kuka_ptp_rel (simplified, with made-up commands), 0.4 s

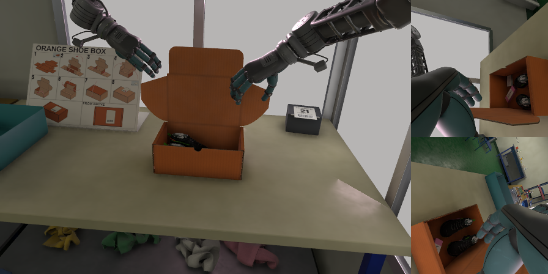R joints 52 59 -99 127 95 -57 -123, 195 -110 215, 8 44 -90, -98 18 0, 65, tips 15 7 124, 21 87 125, 4 87 125, -13 87 121. L joints -45 68 -82 136 -100 -54 36, -19 124 256, 65 5 -76, -13 99 -5, 65, tips 15 -7 124, 21 -87 125, 4 -87 125, -13 -87 121. Torso joints 578. Base. Camera -333 -773 495, 45 78 -43, 87 -49 4

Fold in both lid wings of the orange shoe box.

R: PTP_REL {A1 4.08, A2 -13.66, A3 6.78, A4 -17.71, A5 16.68, A6 -19.89, A7 -23.59}
R: GRIP(65.3)
L: PTP_REL {A1 -0.01, A2 -0.24, A3 -0.05, A4 -0.13, A5 0.01, A6 0.09, A7 -0.02}
L: GRIP(65.3)
